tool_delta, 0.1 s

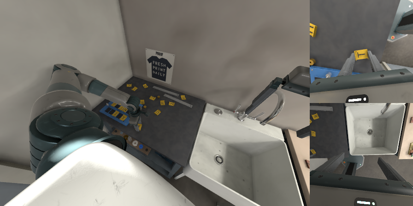R 391 294 183, 0 100 0, 78 0 -63, 128. L -123 693 383, 1 100 0, -17 0 -99, 48. Base. Head 39 48. Camera 709, 0 75 67, 100 0 0

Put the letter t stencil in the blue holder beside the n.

R500500500 L500500485500500500496 B500500500
